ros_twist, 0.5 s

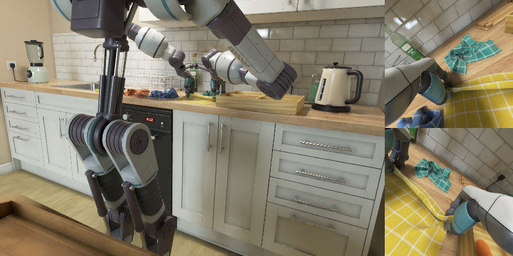R 678 -67 930, 1 -1 -100, 99 -11 1, 0, tips 22 41 152, 30 58 153, 5 57 152. L 761 168 931, 1 1 -100, -100 0 -1, 0, tips 22 -48 152, 32 -66 154, 6 -63 153. Base. Camera -654 -606 1128, 86 45 -25, 47 -88 3

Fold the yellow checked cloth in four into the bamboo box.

right_twist: {linear: {x: 0.026, y: 0.001, z: 0.040}, angular: {x: 0.00, y: 0.02, z: 0.13}}
right_gripper: {position: 0.000}
right_thumb: {thumb_x: 0.001, thumb_y: 0.001, thumb_z: 0.002}
right_index: {index_x: 0.000, index_y: 0.000, index_z: 0.000}
right_middle: {middle_x: 0.000, middle_y: 0.000, middle_z: 0.000}
left_twist: {linear: {x: -0.007, y: 0.005, z: 0.041}, angular: {x: 0.00, y: 0.00, z: 0.00}}
left_gripper: {position: 0.000}
left_thumb: {thumb_x: 0.000, thumb_y: 0.000, thumb_z: 0.000}
left_index: {index_x: 0.000, index_y: 0.000, index_z: 0.000}
left_middle: {middle_x: 0.000, middle_y: 0.000, middle_z: 0.000}
cmd_vel: {linear: {x: 0.000, y: 0.000}, angular: {z: 0.000}}
